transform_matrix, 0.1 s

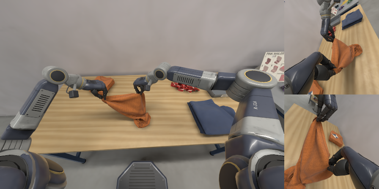R 531 18 1039, 2 3 -100, 47 88 4, 0, tips 14 39 125, 24 49 125, 7 51 126, -10 43 56, -22 42 51. L 464 227 1074, 2 -2 -100, -57 82 -3, 0, tips 15 -42 125, 24 -50 126, 6 -47 126, -10 -43 56, -22 -42 51. Base. Head 0 49. Camera 112 1 1503, 66 0 -75, 0 -100 0
right matrix: -0.880 0.474 0.023 0.531 0.474 0.880 0.031 0.018 -0.006 0.039 -0.999 1.039; gripper: 0.000; thumb: 0.014 0.039 0.125; index: 0.024 0.049 0.125; middle: 0.007 0.051 0.126; ring: -0.010 0.043 0.056; little: -0.022 0.042 0.051
left matrix: -0.822 -0.570 0.016 0.464 -0.570 0.821 -0.020 0.227 -0.002 -0.026 -1.000 1.074; gripper: 0.000; thumb: 0.015 -0.042 0.125; index: 0.024 -0.050 0.126; middle: 0.006 -0.047 0.126; ring: -0.010 -0.043 0.056; little: -0.022 -0.042 0.051
base: 0.000 0.000 0.000
head: -0.001 0.851

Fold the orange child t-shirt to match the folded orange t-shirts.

right matrix: -0.868 0.496 0.023 0.529 0.497 0.867 0.039 -0.005 -0.001 0.045 -0.999 1.058; thumb: 0.021 0.083 0.100; index: 0.017 0.028 0.115; middle: 0.004 0.031 0.113; ring: -0.011 0.042 0.056; little: -0.021 0.041 0.051
left matrix: -0.822 -0.570 0.024 0.474 -0.570 0.821 -0.030 0.210 -0.003 -0.038 -0.999 1.087; thumb: 0.021 -0.083 0.099; index: 0.017 -0.028 0.114; middle: 0.003 -0.028 0.112; ring: -0.011 -0.043 0.055; little: -0.022 -0.041 0.051
head: 0.002 0.851
